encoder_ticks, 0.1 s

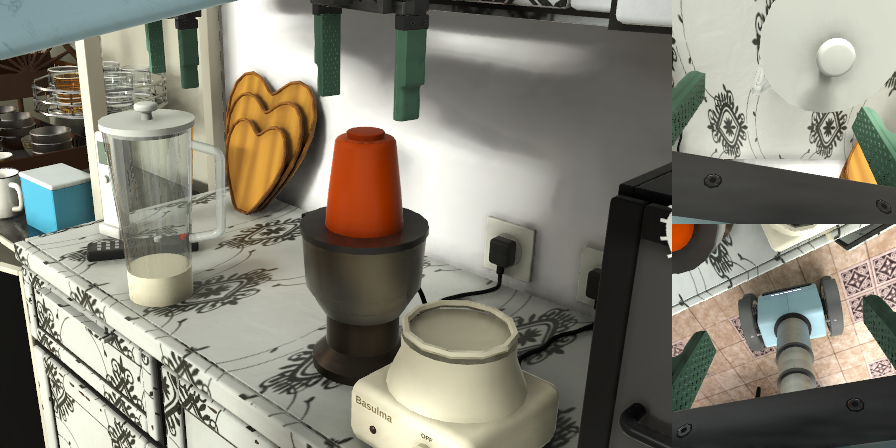R joints 102 19 -87 82 -80 98 -116, 482 -65 371, 0 0 -100, 0 -100 0, 110. L joints 101 60 -92 96 95 -97 35, 463 354 332, 1 1 -100, 2 100 1, 110. Torso joints 409. Camera 98 -625 505, 50 79 -35, 85 -53 0
3206,2267,1055,2985,1141,3162,730,110,3192,2726,1005,3135,3130,945,2447,110,409

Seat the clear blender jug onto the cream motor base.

3220,2263,1063,2973,1151,3178,725,110,3199,2729,1003,3185,3091,945,2425,110,409
